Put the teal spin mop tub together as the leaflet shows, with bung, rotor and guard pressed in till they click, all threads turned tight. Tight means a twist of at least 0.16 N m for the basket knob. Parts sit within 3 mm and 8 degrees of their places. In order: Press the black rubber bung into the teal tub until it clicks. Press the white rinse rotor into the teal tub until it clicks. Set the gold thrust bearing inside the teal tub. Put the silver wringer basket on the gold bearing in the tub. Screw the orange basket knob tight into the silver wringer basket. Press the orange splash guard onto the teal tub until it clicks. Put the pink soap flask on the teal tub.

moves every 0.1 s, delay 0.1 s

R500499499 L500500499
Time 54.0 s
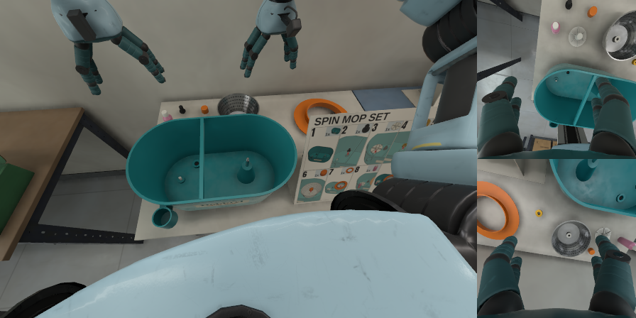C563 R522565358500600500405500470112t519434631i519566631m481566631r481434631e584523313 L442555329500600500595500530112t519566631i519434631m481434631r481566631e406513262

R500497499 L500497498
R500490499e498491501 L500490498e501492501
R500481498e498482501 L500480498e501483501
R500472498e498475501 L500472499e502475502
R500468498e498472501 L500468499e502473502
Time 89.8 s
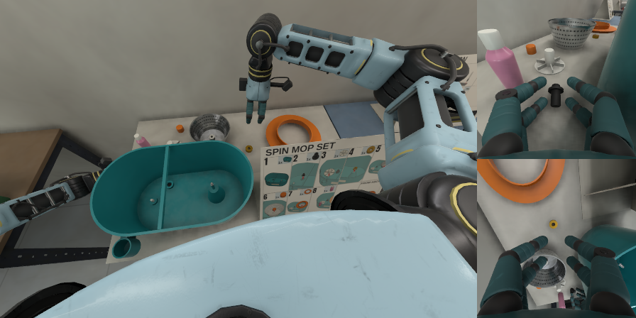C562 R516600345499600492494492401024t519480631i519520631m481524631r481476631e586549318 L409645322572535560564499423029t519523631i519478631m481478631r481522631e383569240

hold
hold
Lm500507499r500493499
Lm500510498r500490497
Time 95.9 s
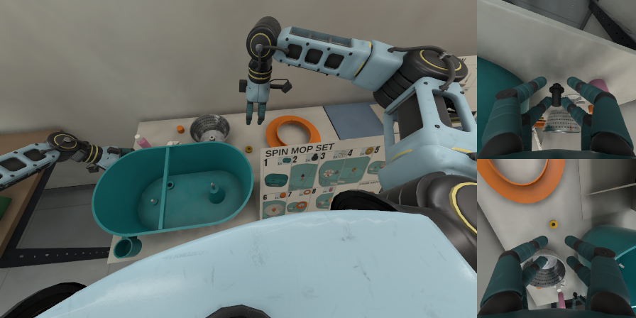C562 R516601345499600492494492401024t519480631i519520631m481524631r481476631e586550318 L403643320547586520459502591029t519523631i519478631m481487633r481514632e382557242

hold
hold
L501500499
hold
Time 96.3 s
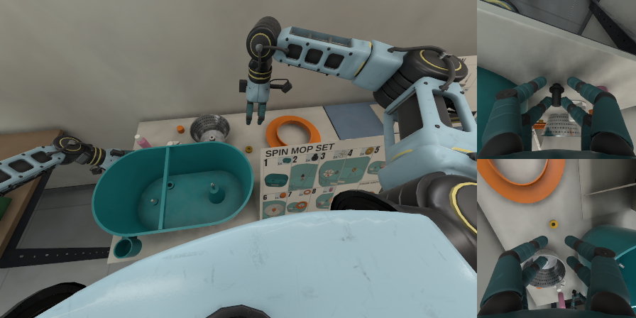C562 R516601345499600492494492401024t519480631i519520631m481524631r481476631e586550318 L403647320547586520459502591029t519523631i519478631m481487633r481514632e382558244

hold
Lm500487500r500513500
Lm500489499r500511499
hold
Lm500491499r500509499
Lm500497500r500503500
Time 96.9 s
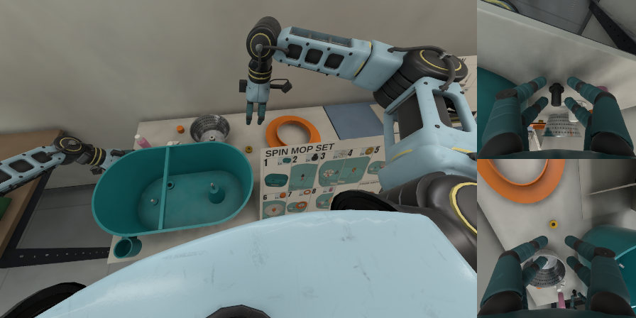C562 R516601345499600492494492401024t519480631i519520631m481524631r481476631e586550318 L403647320547586520459502591029t519523631i519478631m481478632r481522632e382558243

Lm500500499r500501500
Lr500498500
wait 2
L501491499t500503500i500496500m500498500r500501500
L501482499500501501500m500498500
L502475500498509508500
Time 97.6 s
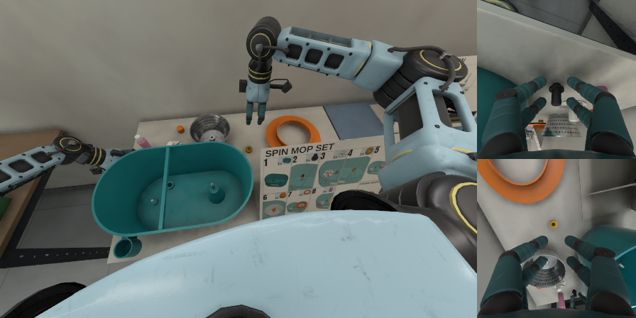C562 R516601345499600492494492401024t519480631i519520631m481524631r481476631e586550318 L403646319547586520459502591030t519523631i519477631m481476631r481524631e382558243

L502473501495517516500
L502478502494522522500
L502484502495522523500
Re499500502 L501490502496520522500e510481522
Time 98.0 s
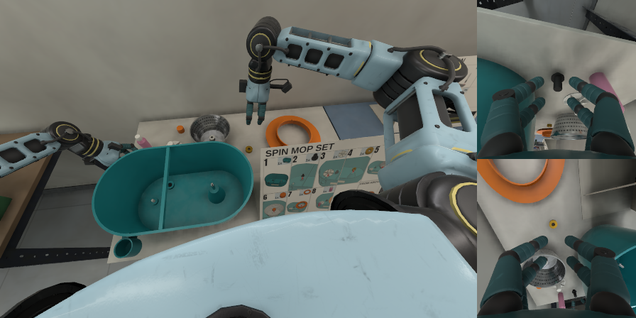C562 R516601345499600492494492401024t519480631i519520631m481524631r481476631e586550318 L403638320536593510473500596036t519526631i519474631m481474631r481525631e382552246

L500493502498518519500
L500495503499518518500
L500497504500517517500
L501502503500513514500e507500512
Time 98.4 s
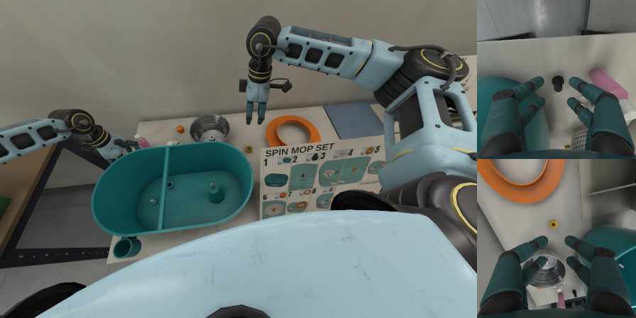C562 R516601345499600492494492401024t519480631i519520631m481524631r481476631e586549318 L403635320514599501496500600036t519526631i519474631m481474631r481526631e385546252

L501506502501508510500
L501506500500504505500
L500503500
hold
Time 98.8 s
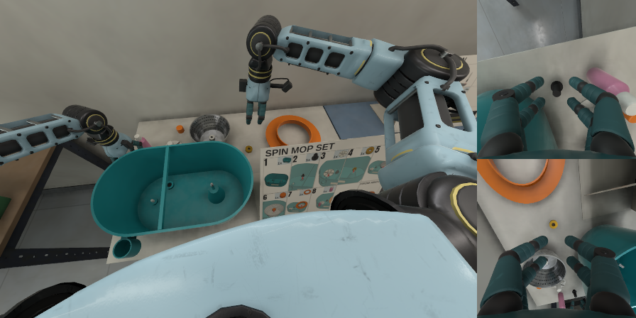C563 R516601345499600492494492401024t519480631i519520631m481524631r481476631e586549318 L402636322501600500508500600036t519526631i519474631m481474631r481526631e387546255

hold
hold
L501506499
L501513499501500501500
L501521499
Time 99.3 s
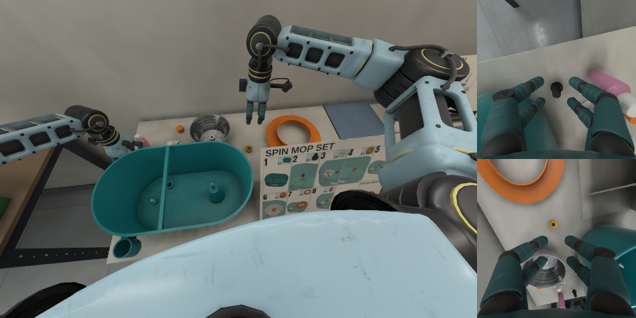C562 R516601345499600492494492401024t519480631i519520631m481524631r481476631e586549318 L402637322501600500509500600036t519526631i519474631m481474631r481526631e387546255

L501524499
L501521499
L501514499
L501507499
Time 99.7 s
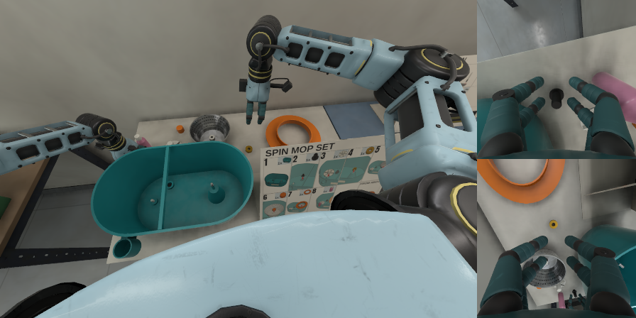C563 R516601345499600492494492401024t519480631i519520631m481524631r481476631e586549318 L402645322500600500509500600036t519526631i519474631m481474631r481526631e388550257

hold
hold
hold
Lm500508500r500493500
Lm500513500r500486499
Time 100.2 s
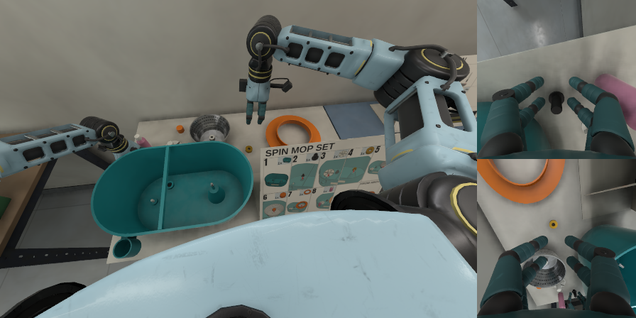C562 R516601345499600492494492401024t519480631i519520631m481524631r481476631e586549318 L403647322500600500509500600036t519526631i519474631m481474631r481526631e389551258

Lm500513500
Lm500513499r500486498
Lm500512498r500488498
Lm500515496r500486497
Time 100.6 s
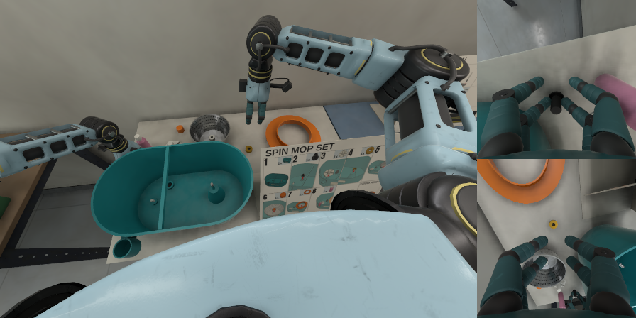C562 R516601345499600492494492401024t519480631i519520631m481524631r481476631e586549318 L403647322500600500509500600036t519526631i519474631m481485632r481515631e389551258

Lr500485496
hold
hold
Rt500488500i500512500m500508500r500492500 L500493499
L500483499m500515495
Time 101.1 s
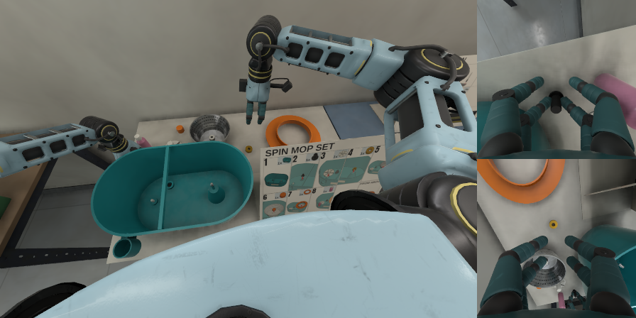C562 R516601345499600492494492401024t519480631i519520631m481524631r481476631e586549318 L403647322500600500509500600036t519526631i519474631m481486633r481513633e389551258

L500466499
L500452499
L501442499
L502437498499499500500
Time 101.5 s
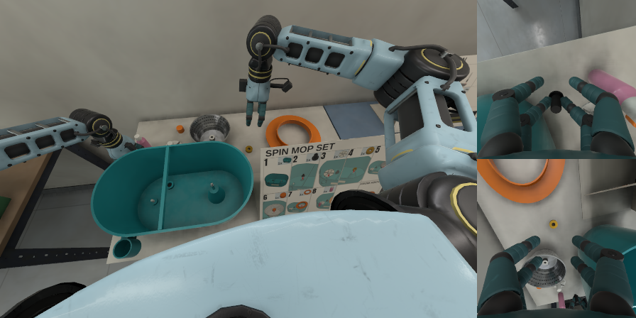C563 R516601345499600492494492401046t519468631i519531631m481531631r481469631e586549318 L402637322500600501509499600036t519526631i519474631m481486633r481513633e387546255

L503435496499497500500
L505434494499494500500
L508435490499489500500e498475486
L512437486499484499500e499475486
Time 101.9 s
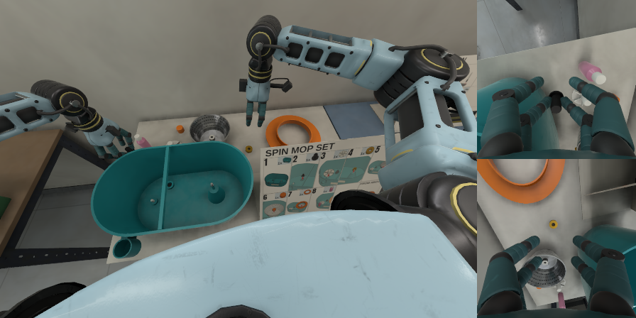C562 R516601345499600492494492401047t519468631i519532631m481532631r481468631e586549318 L403615321500600501506499600036t519526631i519474631m481486633r481513633e385539249

L518444479499477499500
L523452473499470500500
L528466466499462500500
L531480462499457500500
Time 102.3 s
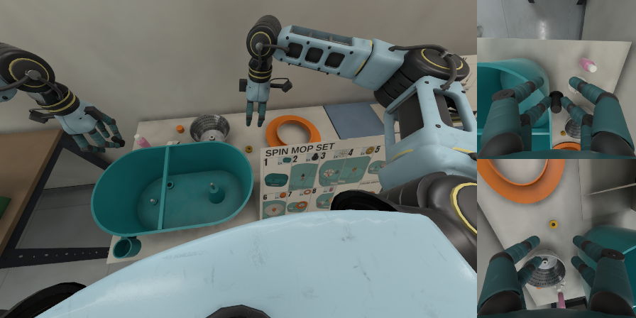C562 R516601345499600492494492401047t519468631i519532631m481532631r481468631e586549318 L409596315500600501481499598036t519526631i519474631m481486633r481513633e383531242

L533492460499454499500
L533501460499454499500
L531509462499457499500e497499488
L527516467498463499500
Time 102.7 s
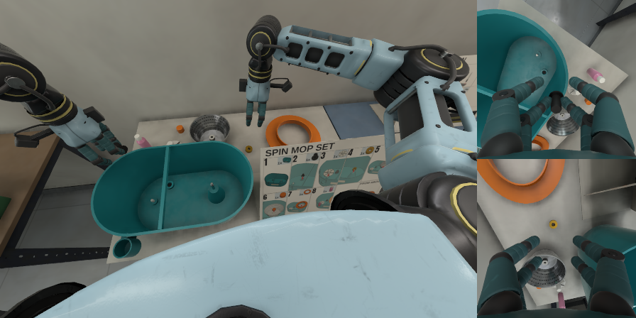C562 R516601345499600492494492401047t519468631i519532631m481532631r481468631e586549318 L419591302499600501434498575036t519526631i519474631m481486633r481513633e382530235

L519517477498474499500
L511516486499485499500
L505510494
L502505497
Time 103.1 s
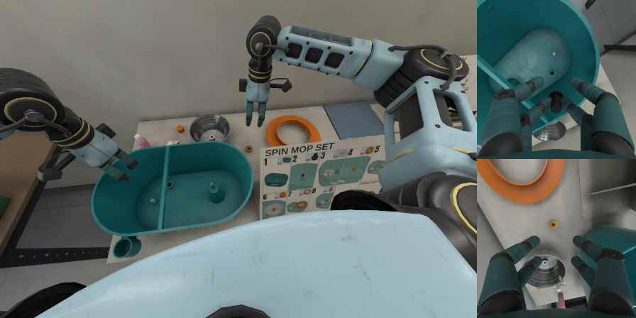C562 R515601345499600492494492401047t519468631i519532631m481532631r481468631e586549318 L426596294499600500412499548036t519526631i519474631m481486633r481513633e381530233

hold
hold
hold
hold
L501507500
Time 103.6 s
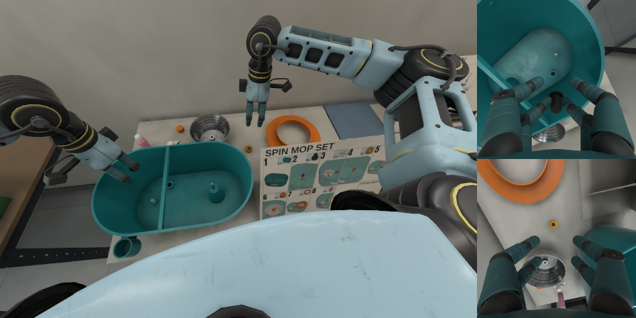C562 R516601345499600492494492401047t519468631i519532631m481532631r481468631e586549318 L427598293500600500411500546036t519526631i519474631m481486633r481513633e381531233

L502515500499500500500
L504530501
L506542503499500501500
L508552504e504518525
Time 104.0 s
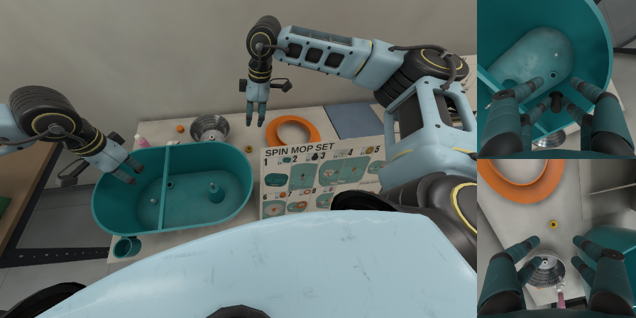C562 R516601345499600492494492401047t519468631i519532631m481532631r481468631e586549318 L428605294500600499411500546036t519526631i519474631m481486633r481513633e381532235

L509557504499500501500
L509558504
L509556503e506527525
L508548502e505527519
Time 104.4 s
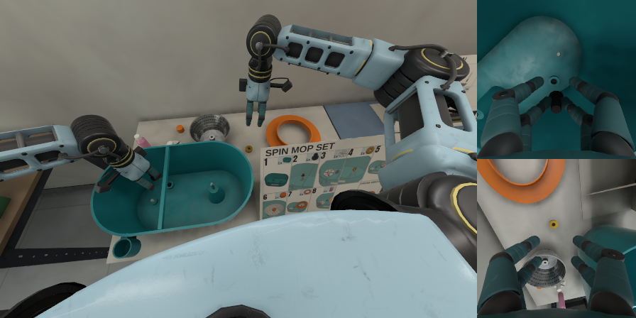C562 R516601345499600492494492401047t519468631i519532631m481532631r481468631e586549318 L430624296498600497411500546036t519526631i519474631m481486633r481513633e383537245

L506540502
L505528501
L503518501
L502509500
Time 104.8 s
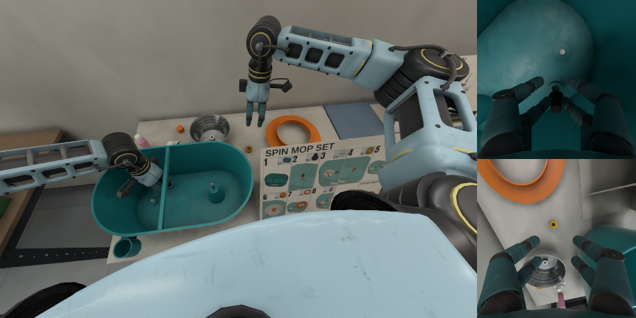C562 R516601345499600492494492401047t519468631i519532631m481532631r481468631e586549318 L432638297499600497411500546036t519526631i519474631m481486633r481513633e385546251

hold
hold
hold
L500503499
L500507500
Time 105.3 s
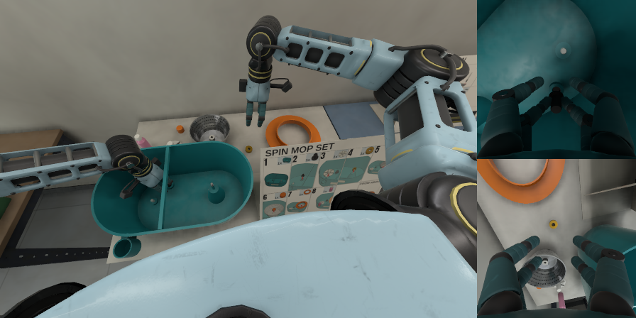C562 R516601345499600492494492401047t519468631i519532631m481532631r481468631e586549318 L433639297499600498411500546036t519526631i519474631m481486633r481513633e385547252

L500509500
L501508500
L501509499
L501509499
